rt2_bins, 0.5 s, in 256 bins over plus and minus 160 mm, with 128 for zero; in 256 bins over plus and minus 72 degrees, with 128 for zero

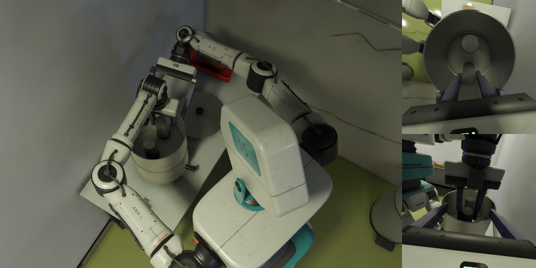R 510 -57 300, -44 84 -33, 89 47 0, 128. L 495 -34 252, 0 0 -100, 84 55 0, 45. Base. Camera -65 289 1696, 28 -25 -93, -68 -73 -1

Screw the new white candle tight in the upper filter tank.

0 128 128 128 128 128 128 0 128 128 128 128 129 128 144 128 128 128
